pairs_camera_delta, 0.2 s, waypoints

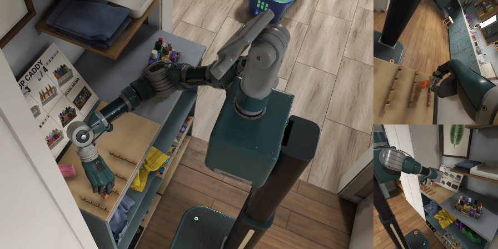R -285 211 1312, -20 65 73, 72 61 -33, 8, tips 15 36 124, 24 59 125, 6 59 125, -10 41 65, -21 39 58. Base. Camera 1321, 6 -54 -84

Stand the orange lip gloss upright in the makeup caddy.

position x=+1 y=-5 z=-6 grip=-8 thumb thumb_x=+2 thumb_y=+16 thumb_z=-6 index index_x=-2 index_y=-8 index_z=-3 middle middle_x=-1 middle_y=-8 middle_z=-3 ring ring_x=+0 ring_y=+0 ring_z=-2 little little_x=+1 little_y=+0 little_z=-2 | base forward=+0 left=+0 turn_left=+0.0
